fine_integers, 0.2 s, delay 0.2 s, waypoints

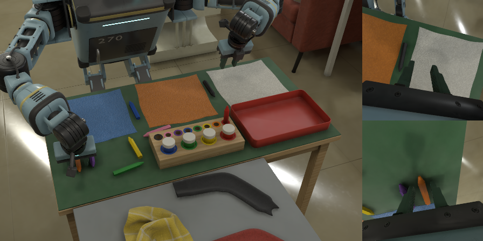R 597 -278 777, -34 1 -94, -6 -100 1, 34. L 387 316 870, -34 0 -94, 0 100 -1, 37. Base. Camera 1518 -305 1731, -70 27 -67, 35 94 1
59728,-27785,77734,-30911,949,5357,3413,38692,31649,87003,-79,-27903,73,3674,0,0,0

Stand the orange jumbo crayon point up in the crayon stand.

59741,-27755,77507,-30927,813,5353,3413,38649,31644,87053,-80,-27903,73,3674,15,26,-1
